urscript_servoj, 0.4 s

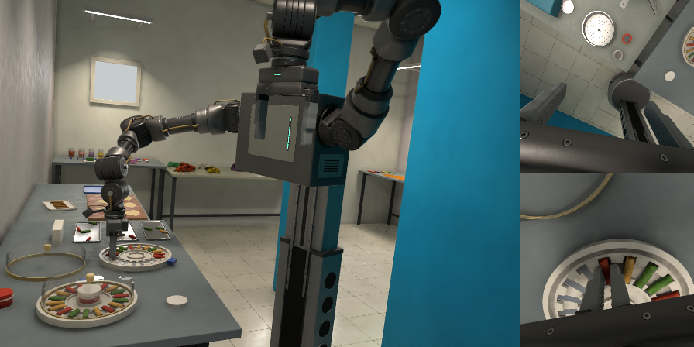R joints 74 44 -107 92 -62 -12 -23, 481 -349 28, 0 0 -100, -35 -94 0, 10. L joints 148 39 -139 97 -81 40 132, 488 403 486, 0 0 -100, 0 -100 0, 110. Torso joints 851. Base. Camera 1010 930 509, -67 -73 -13, -75 66 9
servoj([1.2879, 0.7736, -1.8702, 1.6039, -1.0776, -0.2157, -0.4020]) # right
rq_move(232) # right
servoj([2.5785, 0.6877, -2.4185, 1.6917, -1.4090, 0.6993, 2.3039]) # left
rq_move(0) # left
set_torso([0.851])
set_base([0.000, 0.000, 0.0000])

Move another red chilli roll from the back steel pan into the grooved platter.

servoj([1.2854, 0.7735, -1.8705, 1.6039, -1.0745, -0.2207, -0.4027]) # right
rq_move(219) # right
set_base([0.000, 0.000, 0.0001])
